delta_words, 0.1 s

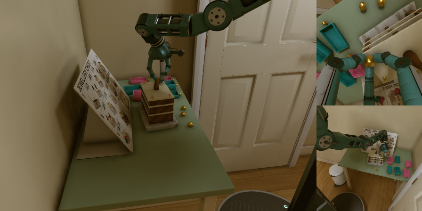R 4 379 916, 0 100 0, -75 0 -66, 17, tips 0 -16 152, 15 9 152, -15 9 152. Base. Camera 1331, 0 49 87, 100 1 0

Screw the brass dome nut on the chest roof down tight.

R up 2 tipnear 1 ccw 11 open 2t500500500i501501500m498501500 B500500500
